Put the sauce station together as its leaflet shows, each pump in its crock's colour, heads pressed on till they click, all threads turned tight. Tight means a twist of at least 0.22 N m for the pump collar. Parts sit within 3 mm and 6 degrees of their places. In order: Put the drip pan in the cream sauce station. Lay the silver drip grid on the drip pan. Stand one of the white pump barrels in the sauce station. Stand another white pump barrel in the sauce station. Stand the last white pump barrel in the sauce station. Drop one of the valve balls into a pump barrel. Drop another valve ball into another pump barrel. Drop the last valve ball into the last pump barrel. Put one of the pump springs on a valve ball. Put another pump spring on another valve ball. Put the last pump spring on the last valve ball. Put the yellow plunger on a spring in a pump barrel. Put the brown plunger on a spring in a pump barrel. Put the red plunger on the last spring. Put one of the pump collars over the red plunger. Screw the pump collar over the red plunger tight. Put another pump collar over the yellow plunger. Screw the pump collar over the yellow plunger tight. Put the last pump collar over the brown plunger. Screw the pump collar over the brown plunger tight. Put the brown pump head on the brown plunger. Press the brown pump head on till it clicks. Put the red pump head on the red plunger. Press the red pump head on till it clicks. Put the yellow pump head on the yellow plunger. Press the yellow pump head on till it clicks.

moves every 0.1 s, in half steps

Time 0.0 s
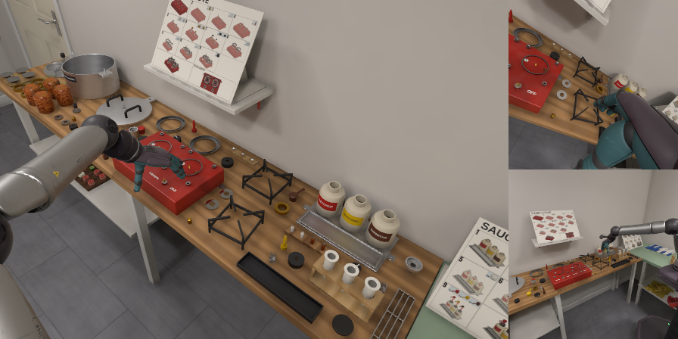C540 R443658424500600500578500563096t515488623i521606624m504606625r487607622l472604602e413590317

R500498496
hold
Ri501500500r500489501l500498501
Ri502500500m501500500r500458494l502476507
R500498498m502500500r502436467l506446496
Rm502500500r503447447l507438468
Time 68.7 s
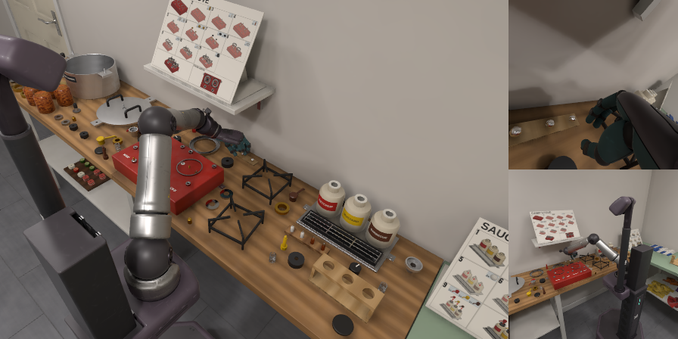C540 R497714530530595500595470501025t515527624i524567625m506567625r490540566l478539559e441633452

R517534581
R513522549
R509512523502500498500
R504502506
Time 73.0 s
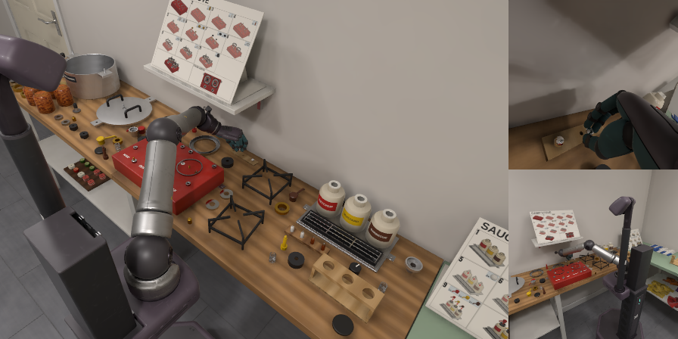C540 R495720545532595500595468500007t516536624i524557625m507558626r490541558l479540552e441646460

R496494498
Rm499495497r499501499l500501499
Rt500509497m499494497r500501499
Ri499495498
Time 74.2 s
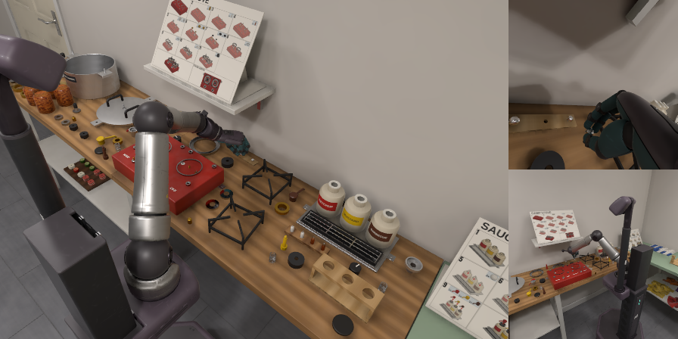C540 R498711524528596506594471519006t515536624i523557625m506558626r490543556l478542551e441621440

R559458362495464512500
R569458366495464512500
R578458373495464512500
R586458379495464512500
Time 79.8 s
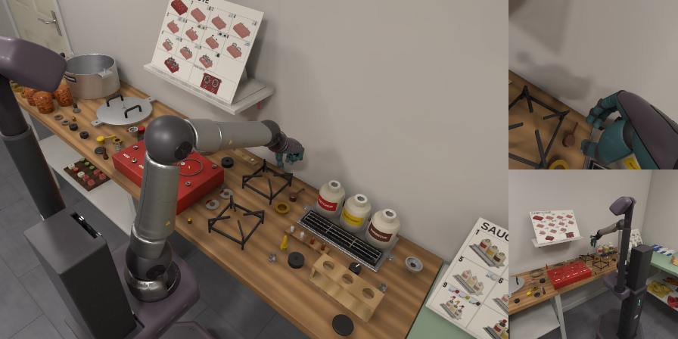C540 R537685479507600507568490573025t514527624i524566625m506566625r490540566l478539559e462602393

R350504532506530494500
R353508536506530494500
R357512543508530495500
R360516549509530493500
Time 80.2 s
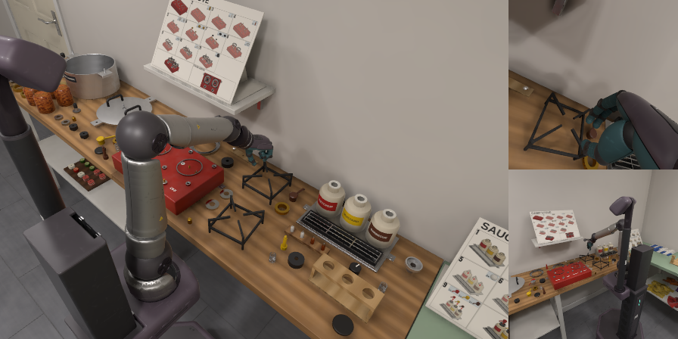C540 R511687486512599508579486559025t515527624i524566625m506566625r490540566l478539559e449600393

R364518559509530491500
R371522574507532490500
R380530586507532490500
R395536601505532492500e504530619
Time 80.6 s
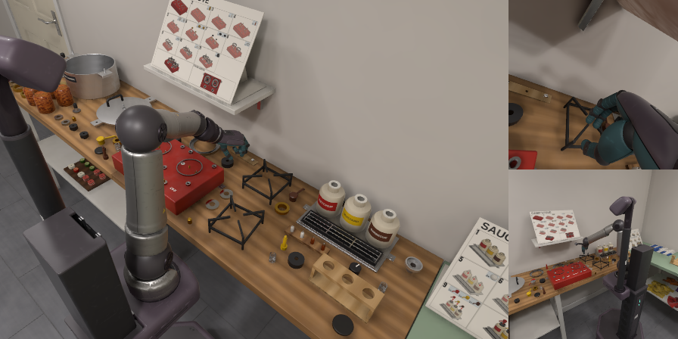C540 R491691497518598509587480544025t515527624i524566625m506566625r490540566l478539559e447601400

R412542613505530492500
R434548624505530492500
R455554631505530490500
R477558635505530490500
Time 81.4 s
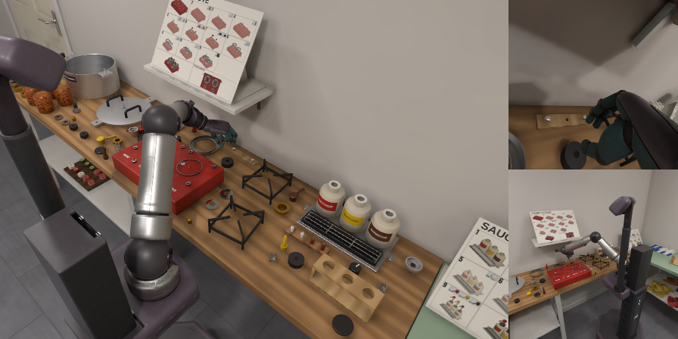C540 R483708539530595503594470513025t515527624i524566625m506566625r490540566l478539559e445627447

R541568607503526492500
R539566581503522492500
R529554552502516494500
R518532527
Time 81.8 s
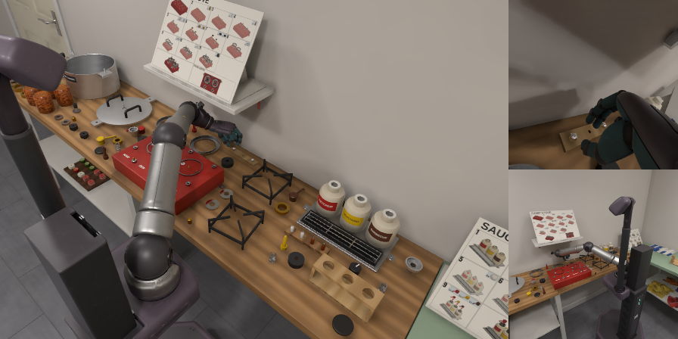C540 R489719551534594499594466501025t515527624i524566625m506566625r490540566l478539559e444652462

hold
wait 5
R500498496
hold
R502498494
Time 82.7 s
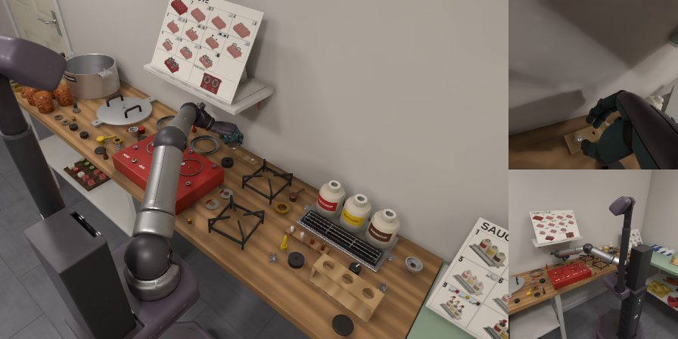C540 R490720553534594500594466500025t515527624i524566625m506566625r490540566l478539559e445656464

hold
hold
hold
hold
R500502502501500510500
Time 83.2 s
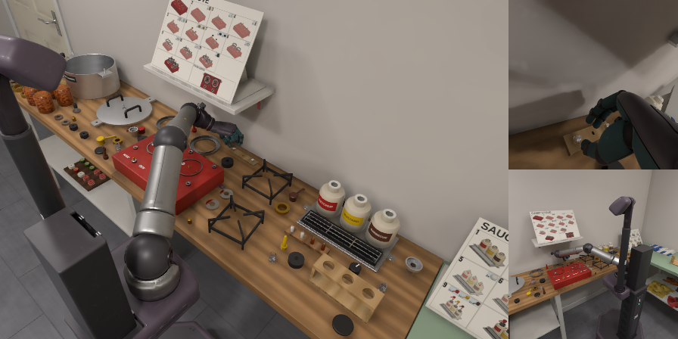C540 R490720552534594500594466500025t515527624i524566625m506566625r490540566l478539559e445656464

R502510504501502520500
R506518506502502532500
R506524504501500540500
R508522503501500542500
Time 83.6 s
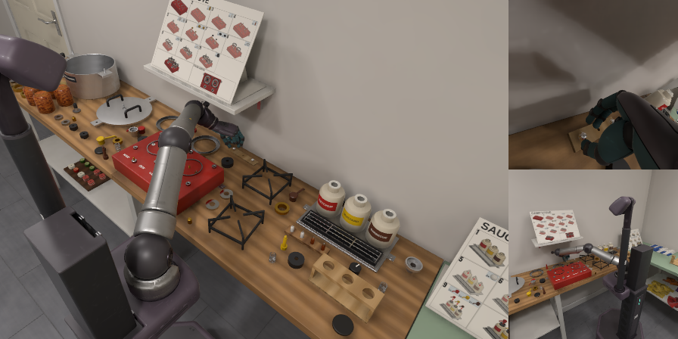C540 R490722553521598500598479500025t515527624i524566625m506566625r490540566l478539559e449657464

R506520498501500540500t500506500i500496500m500495500
R504514498502500532500
R502510496501498522500i500496500m500495500
R500506496501498512500t500505500i500495500m500494500
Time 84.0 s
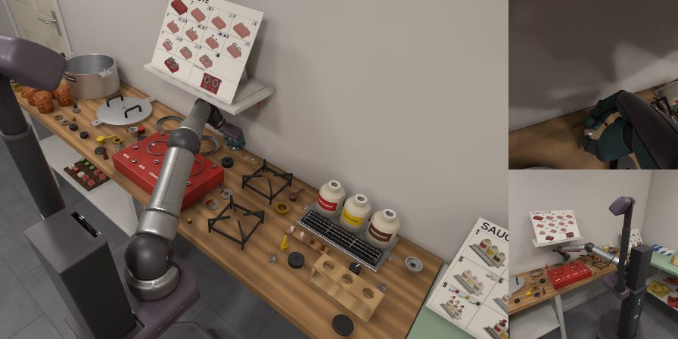C540 R490726554503600500600497500016t515532624i524563625m506562625r490540566l478539559e455657464

R502502496500500506500t500505500m500495500
Ri500495500m500494500
Rt501500500i500495500m500499500
Rt500499499i500495500
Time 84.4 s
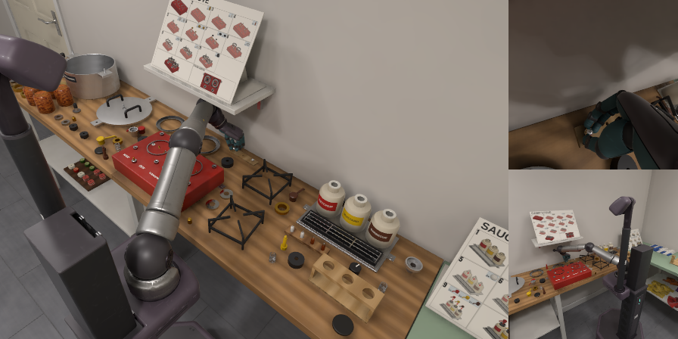C540 R490726554500600500600500500009t515534625i524558625m507558626r490540566l478539559e456657463

Rt500504499i500499500m500497499
Rt501510498i499499499m500495498r500500499l501500499
Rt501512497i499498499m499494498r500500497l501500497
hold
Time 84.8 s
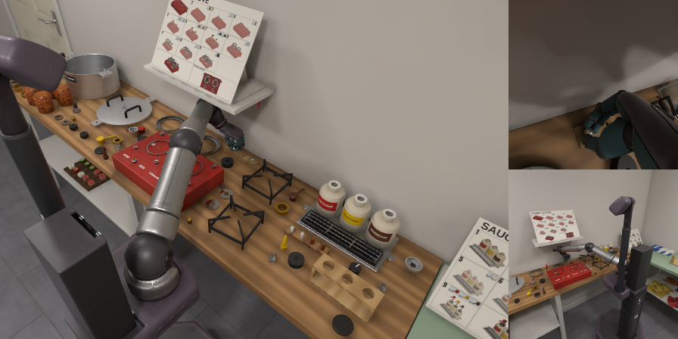C540 R490726554500600500600500500008t515535625i524557626m507557626r490540565l479539559e456658463

R498496498500500496500i499496498r500500497
R498492498501500490500m500495498r500500497l501500497
R492486497501500480500t500508498i499495498
R488478497500500470500r500500497
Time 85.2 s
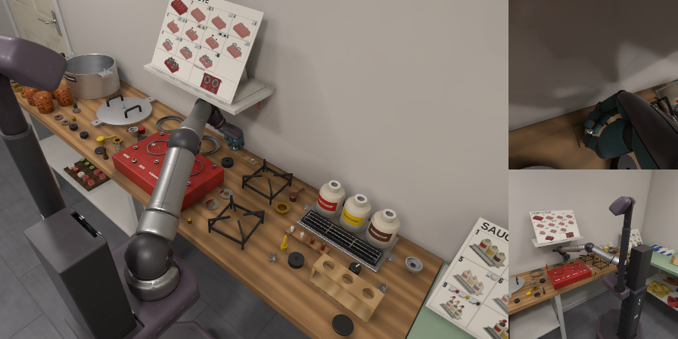C540 R490725554504600500600496500007t515536624i524558625m506557626r490540561l479539555e454657464

R480474497500500462500r500500497l500501498
R472472496501500458500e449504507
R470472496501500460500
R470476496500500466500t500509497r500501499l500501499
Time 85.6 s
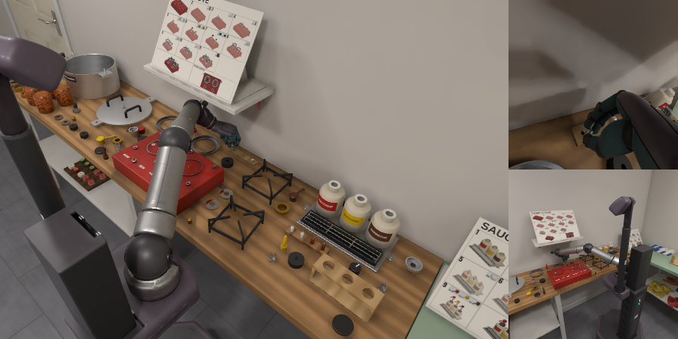C540 R487722554525597500597475500007t515535625i524557625m506556626r490540558l479540553e447657464

hold
R488492497501500488500
Rr499501499l500501499
hold
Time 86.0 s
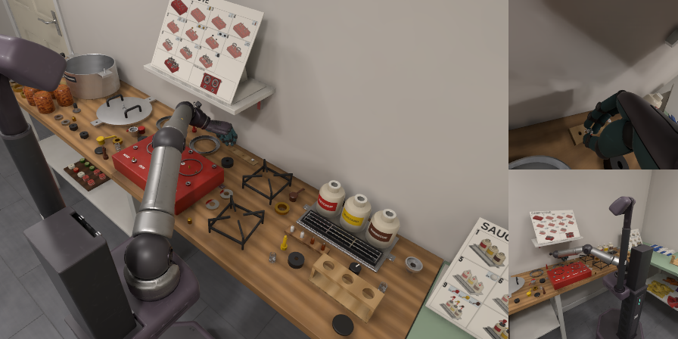C540 R485720554534594500594466500007t515536625i524557625m506556626r491541558l479541552e443657465

hold
R491478483500496502500r500502499
R484458465500490504500
R472434434500484506500
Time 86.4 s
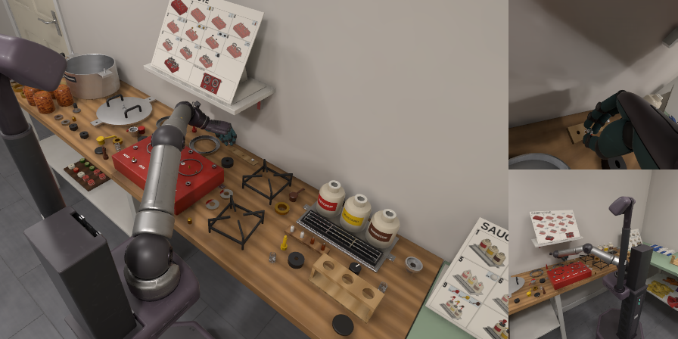C540 R484719553534594501594466501007t515536624i524557625m506556626r490542557l478542551e443653463

R466426406500480506500
R466426383499476508500
R470430370499476508500t500510497
R483436363497476508500t500511496i499495498m500494497
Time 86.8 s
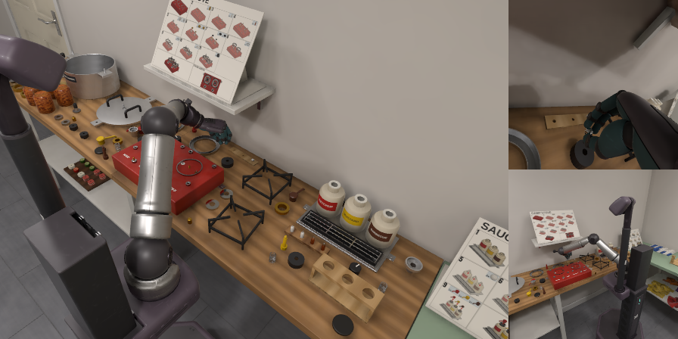C540 R479706537530595505594470513007t515536624i524557625m506556626r490543556l478542551e443628447

R495440359497476508500t500512496i499494498
R511444358497474508500
R527448359497474508500
R545452365495476508500
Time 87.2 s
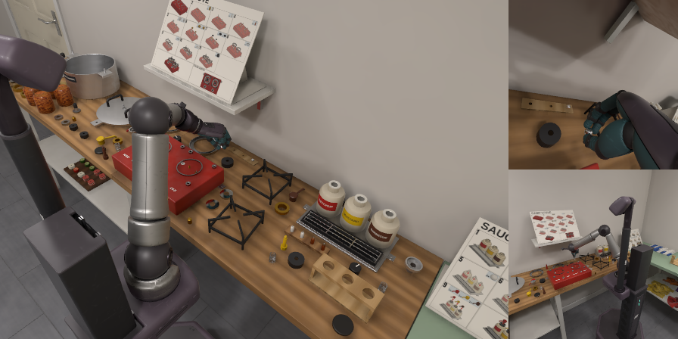C540 R479697516525596508593473526006t515536624i524557625m506556626r490543556l478542551e445610425

R561456370495476508500
R576458379495476508500
R590462386495474508500
R603466397495474508500
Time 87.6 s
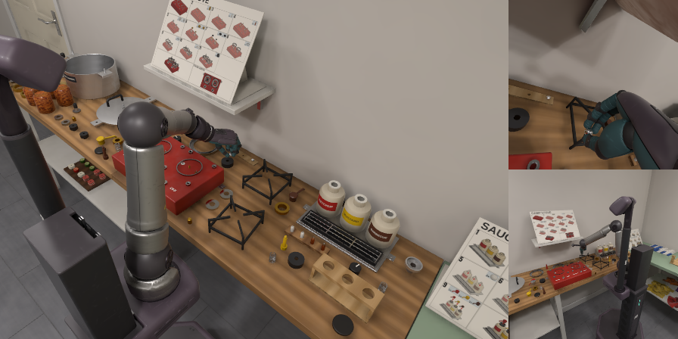C540 R490691497520598509589478539006t515536624i524557625m506556626r490543556l478542551e447601403

R612470405496476506500
R622472416498476506500
R627476424498476506500
R631480432496476506500
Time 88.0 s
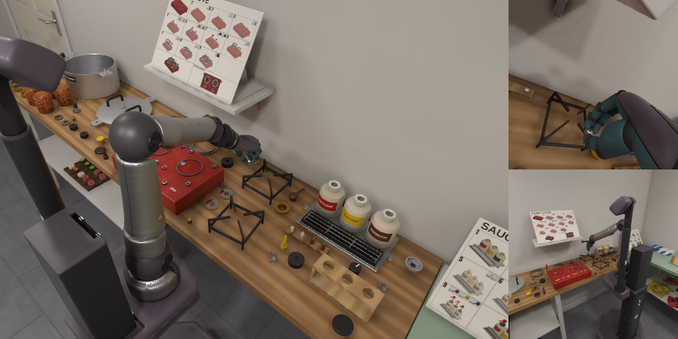C540 R508687483515598509584483551006t515536624i524557625m506556626r490543556l478542551e446599390

R632482439496476506500
R634484445496474504500
R636484449498474504500
R639488453498474504500
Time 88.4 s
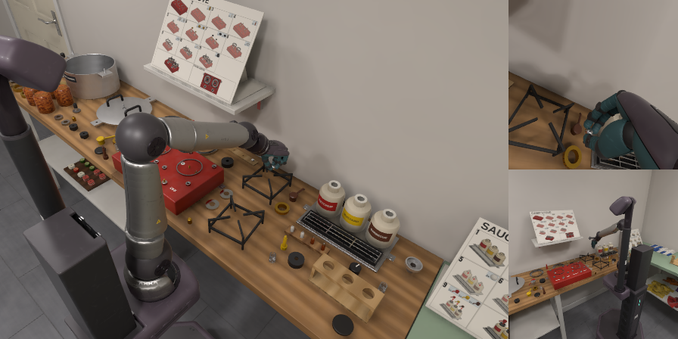C540 R526685475510599508578487561006t515536624i524557625m506556626r490543556l478542551e451599391

R641490455496474504500
R643492455496474504500
R643494457496474504500e617530494
R643498457496474504500e625540490
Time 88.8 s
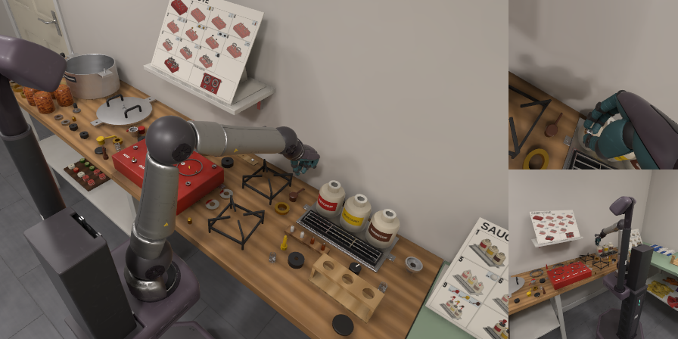C540 R551683468506600506568491572006t515536624i524557625m506556626r490543556l478542551e466602393

R643500459496474504500t499511497m500495498r500500499e629548488
R643504457496474504500t499509497i499495498e629558492
R643506457496474504500t500511497
R641512455496474504500t500512496i498494498m499494497
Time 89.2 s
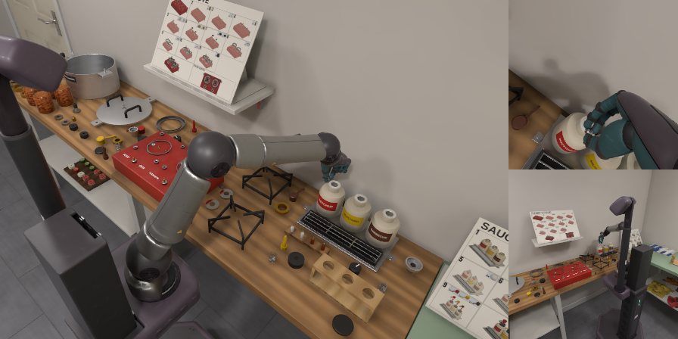C540 R574684462503600504557495582006t514535624i524556625m507557626r490543556l478542551e486611391

R639516453494474504500
R623524452494476504500t501512496
R605532455494480502500m500494497
R572542465496486502500
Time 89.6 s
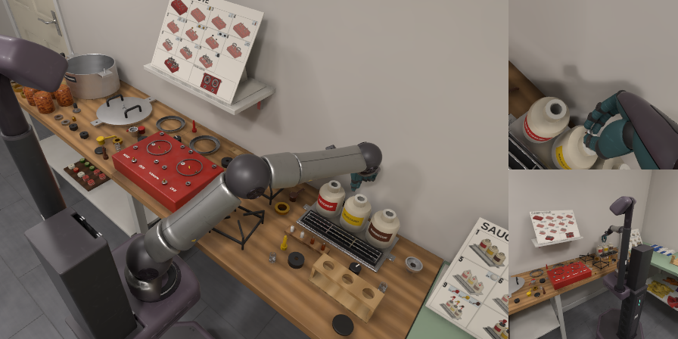C540 R592687456500600501547499588006t514536624i523557625m506556626r490543556l478542551e505625392

R542546477
R515538489500496500500t501510497i499495498m500495498
Rt501508498i499496499
hold
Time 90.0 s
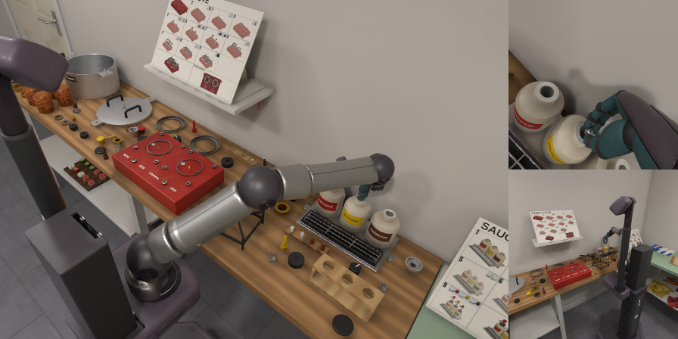C540 R599694452500600500543500590006t514536624i523557625m506557626r490543556l478542551e510631391

R498502500
hold
hold
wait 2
R496498500
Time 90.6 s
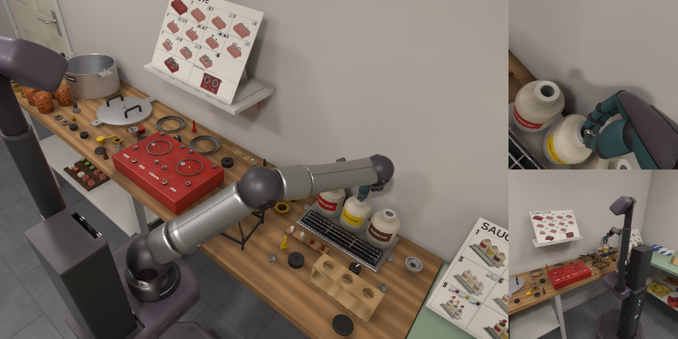C540 R600694453500600500543500590007t514535625i523557625m506556626r490543556l478542551e510632391

R496498502
hold
hold
hold
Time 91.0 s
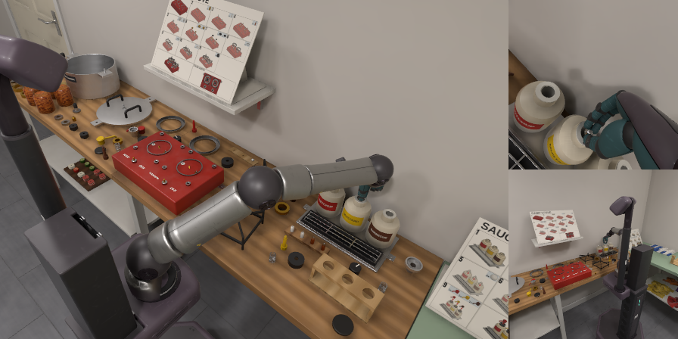C540 R599694453500600500543500590007t514535625i523557625m506556626r490543556l478542551e510631391

Rt500508498m500496499
Rt500503499i500498499m500499499
Rt500499500i500501500m500501500
R496498500500498500500t500497500i500503500m500503500
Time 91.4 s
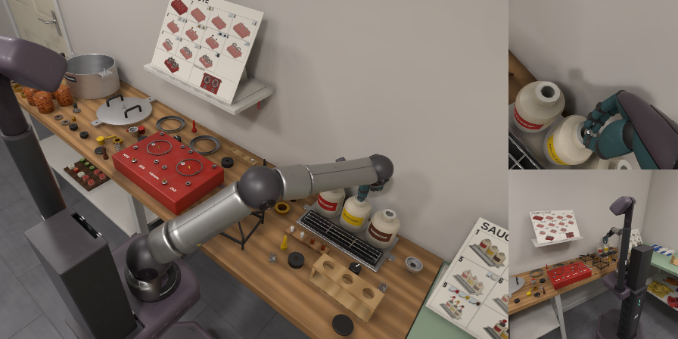C540 R599694453500600500543500590009t514534625i523558625m506557626r490543556l478542551e510631391

Rt500495500i500505500m500505500
Rt500494500i500507500m500507500r500500503l500499501
R498498498t501496500i500505500r500499504l500498505
Rr500498507l500499504
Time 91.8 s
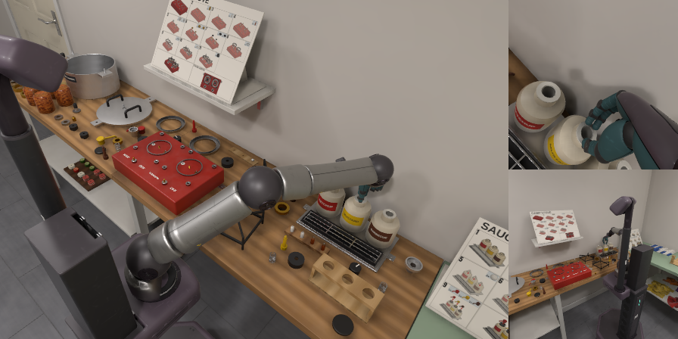C540 R599694453500600500542500591020t514529625i523564625m506564626r490542558l478540553e510632391

Rm500501499l500499503
Rr500501504l500500502
R496496500t500498500i500503500m500502500r500500502
R492482503500504500500r500500502l501500502
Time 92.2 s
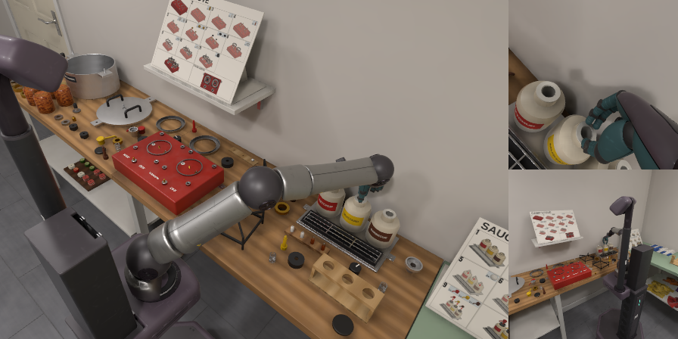C540 R599694453500600500542500591023t515528625i523566625m506565625r490541564l478540557e510632391

R479464509502506498500m500502500
R447454519504514496500r500499501l500500502
R412454528506520496500r500499501l500500502
R380462532506526496500
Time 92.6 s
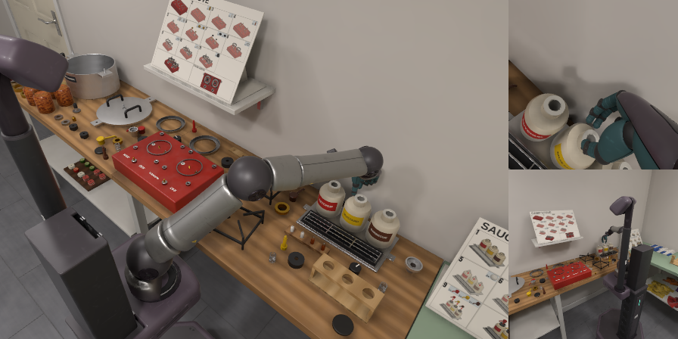C540 R591688456501600503549497587025t515527625i523567625m506567625r490540566l478540559e504624391

R360472531506528496500
R352482526506530494500l501499501
R348490522506530494500
R346496522506530494500
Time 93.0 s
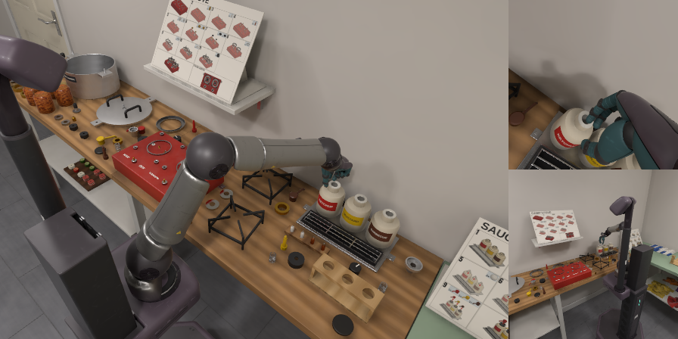C540 R569685461505600506562492578025t515527625i523567625m506567625r490540566l479539560e483609390

R346500522506530494500
R348502524506530494500
R350504526506530494500
R362506527506528494500
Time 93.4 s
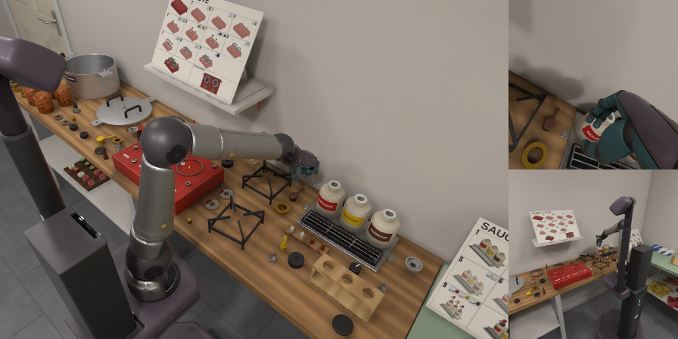C540 R545686465509599508574488566025t515527625i523567625m506567625r490540566l479539560e461601390

R376508528506524494500
R388510529506522494500
R393512535504522496500
R395514539504522496500
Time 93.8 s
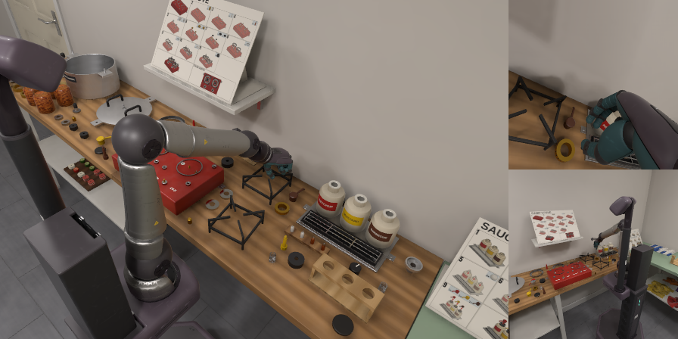C540 R527687470513599509581484557025t515527625i523567625m506567625r490540566l479539560e449599389

R394518551504524494500
R392522565505528492500
R394528583507530490500
R401534600507530490500
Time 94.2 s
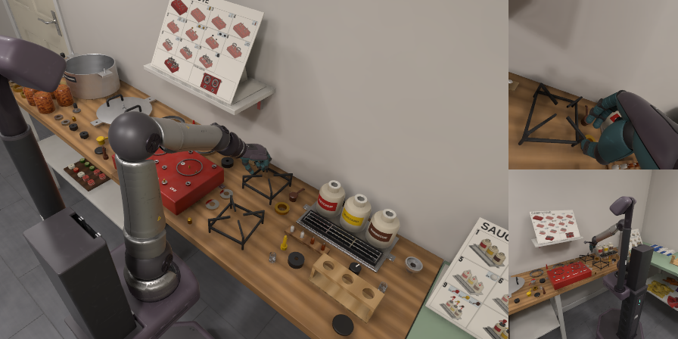C540 R510691480518598508588480544025t515527625i523567625m506567625r490540566l479539560e446599391

R418540613507530490500
R438546624505530490500
R461552632505532490500
R481558635503530490500
